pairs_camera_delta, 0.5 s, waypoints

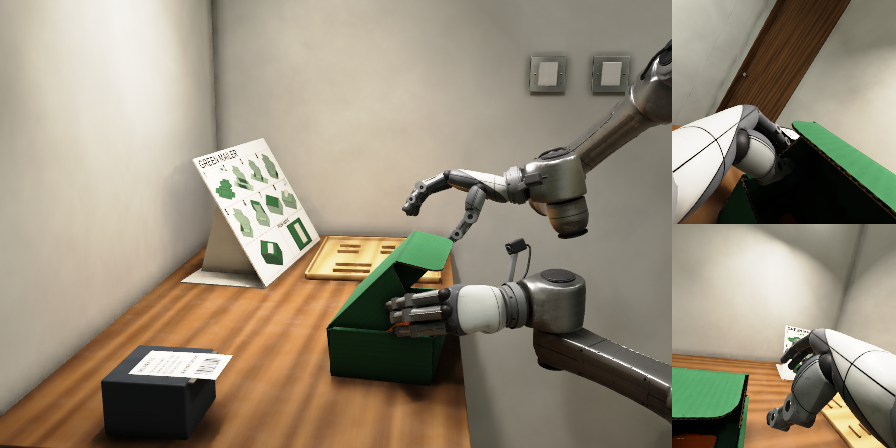R 164 -1 1287, -66 74 8, -66 -63 41, 73, tips 11 7 134, 25 97 136, 7 95 136, -12 96 131. L 89 125 1060, -88 19 43, 45 5 89, 0, tips 17 -42 133, 24 -60 134, 7 -55 134, -11 -55 131. Base. Camera 463, -1 -98 -22

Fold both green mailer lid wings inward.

R: position x=-5 y=-29 z=-66 rotation rx=+20.0 ry=-7.1 rz=-7.7 grip=-1 thumb thumb_x=+0 thumb_y=+0 thumb_z=+0 index index_x=+0 index_y=-2 index_z=+0 middle middle_x=+0 middle_y=+0 middle_z=+0 ring ring_x=+0 ring_y=+0 ring_z=+0 | L: position x=-1 y=+1 z=+0 rotation rx=+0.0 ry=+0.1 rz=+0.0 thumb thumb_x=+0 thumb_y=-11 thumb_z=-3 index index_x=-1 index_y=+5 index_z=-2 middle middle_x=+0 middle_y=+3 middle_z=-1 ring ring_x=+0 ring_y=-1 ring_z=+0 | base forward=+0 left=+0 turn_left=+0.0
